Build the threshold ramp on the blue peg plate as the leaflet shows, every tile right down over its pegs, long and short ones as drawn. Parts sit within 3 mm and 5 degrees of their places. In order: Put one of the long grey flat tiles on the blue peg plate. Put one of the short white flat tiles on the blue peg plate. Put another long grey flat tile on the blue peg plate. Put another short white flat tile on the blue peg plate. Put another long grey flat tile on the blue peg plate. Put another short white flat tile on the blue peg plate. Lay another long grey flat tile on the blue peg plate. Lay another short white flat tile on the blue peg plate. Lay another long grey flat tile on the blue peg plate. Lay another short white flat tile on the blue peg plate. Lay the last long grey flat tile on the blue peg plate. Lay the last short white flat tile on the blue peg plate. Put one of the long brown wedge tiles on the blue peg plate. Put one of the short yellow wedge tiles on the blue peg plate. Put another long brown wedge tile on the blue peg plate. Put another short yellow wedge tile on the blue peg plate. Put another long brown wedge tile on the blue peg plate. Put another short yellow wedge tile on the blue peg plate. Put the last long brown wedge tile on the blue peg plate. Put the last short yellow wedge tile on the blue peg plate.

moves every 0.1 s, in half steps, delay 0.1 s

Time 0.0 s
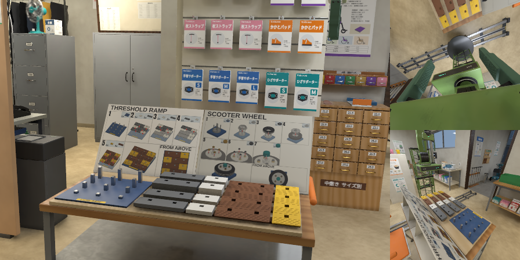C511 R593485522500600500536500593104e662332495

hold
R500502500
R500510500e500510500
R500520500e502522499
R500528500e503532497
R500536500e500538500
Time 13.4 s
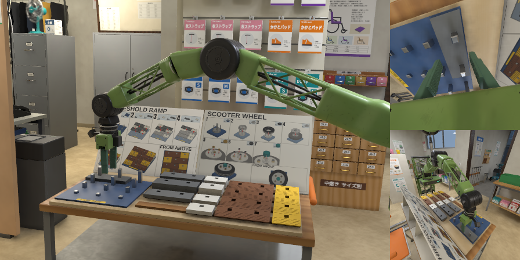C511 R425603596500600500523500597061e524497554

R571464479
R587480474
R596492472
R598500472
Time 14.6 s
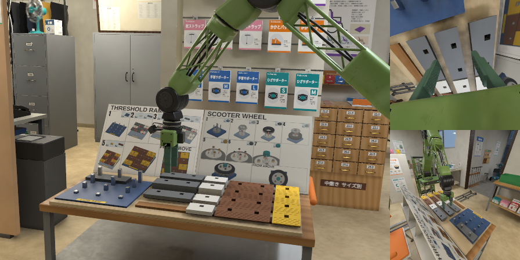C511 R487598578499600500523500597070e555447546

R597500471
R598498472
R598500472
R594506473
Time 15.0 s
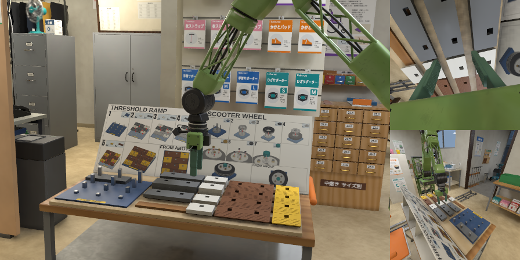C511 R509598571499600500523500597070e564437544

R582514475
R556524483
R529530492
R510528497
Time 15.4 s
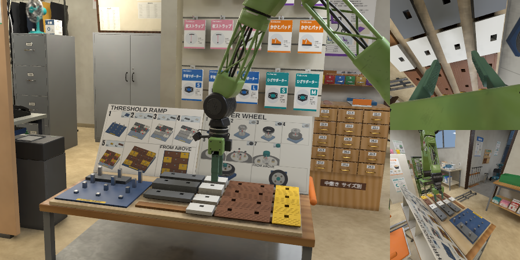C511 R522603567500600500523500597070e567435545

R503516497
hold
hold
hold
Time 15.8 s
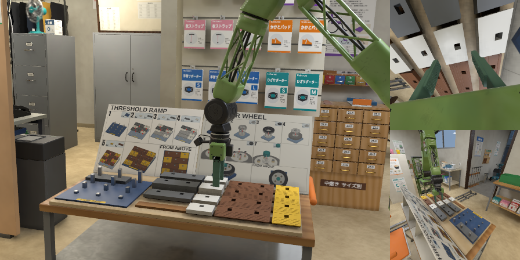C511 R523605567500600500523500597070e565437545

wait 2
R501510502
R500520503501502502500
R498524501
R500520500
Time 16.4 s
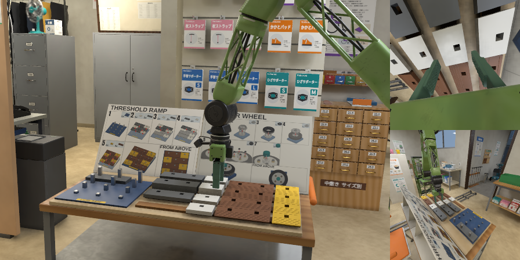C511 R522608568499600500524500597070e563439546

R500514500
R500506500
hold
R500500500500500500460
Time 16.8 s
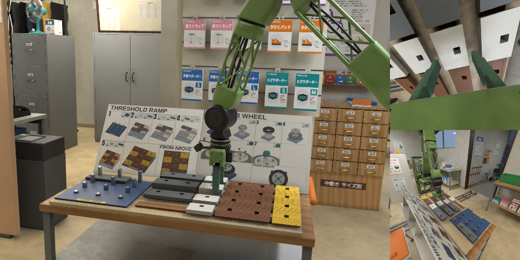C511 R522611567499600500524500597070e562440547

R500500500500500500460
R500500500500500500460
R500500500500500500460
R500500500500500500490
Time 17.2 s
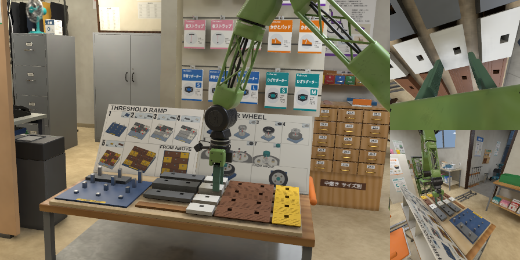C511 R522611567499600500524500597055e562440547

R500500500500500500490
R500498500500500500490
R500482500
R496462501
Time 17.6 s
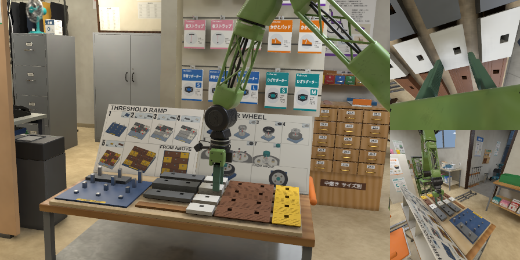C511 R522609567500600500524500597055e563439547

R481446505
R462444513
R435458521
R413476529
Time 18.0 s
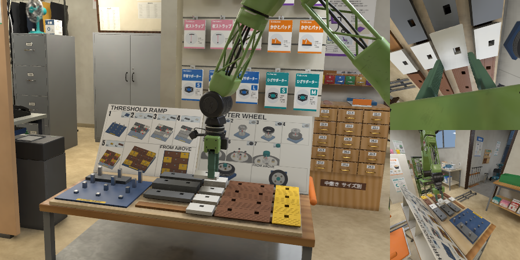C511 R514598570499600500524500597055e566435544

R403494532
R400498532
R398500533
R399500535
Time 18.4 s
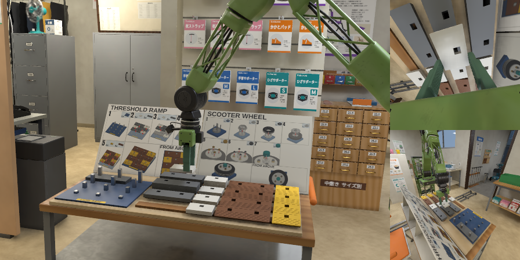C511 R492597577500600500524500597055e557444546

R399500535
R398502533
R400502532
R407500531
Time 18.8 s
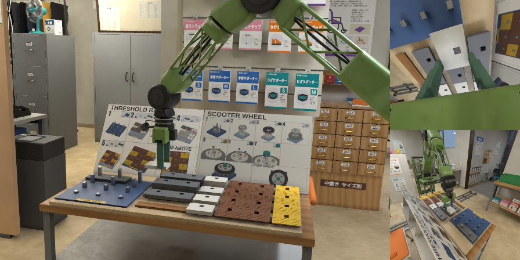C511 R469597585500600500524500597055e547456549

R429506524
R453512515
R475514507
R493514503
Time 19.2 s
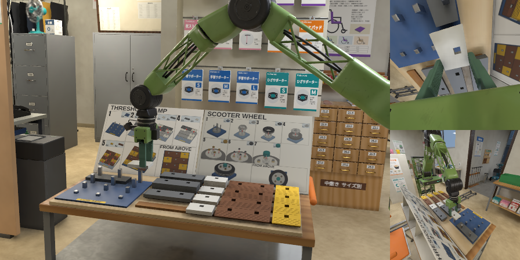C511 R458599589500600500524500597055e541465550

hold
R502500499
hold
R500500500
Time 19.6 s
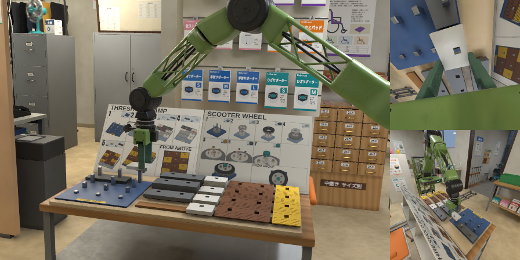C511 R458600589499600500524500597055e541465550

hold
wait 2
R500506500
R500512500
R500516500
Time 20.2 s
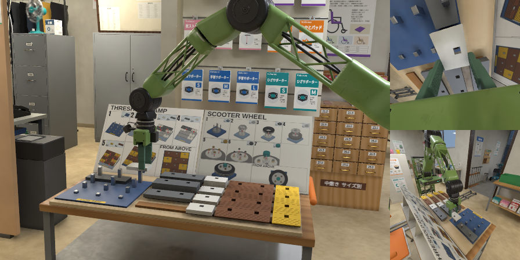C511 R458601589500600500524500597055e540466551

R500516500
R499524498
R499534498
R501544502
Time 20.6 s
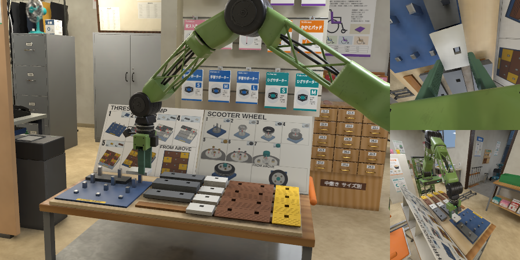C511 R458607589500600500524500597055e539469551

R501540502
R500530500500500500500
R500522500
hold
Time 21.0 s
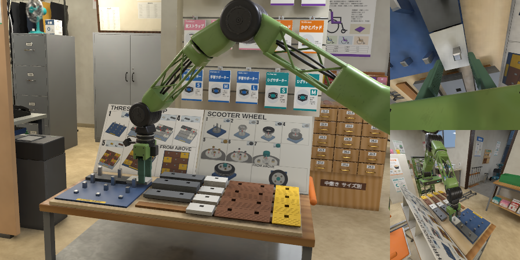C511 R458614589500600500523500597055e536473553

hold
hold
hold
R500500500500500500510
R500500500500500500505
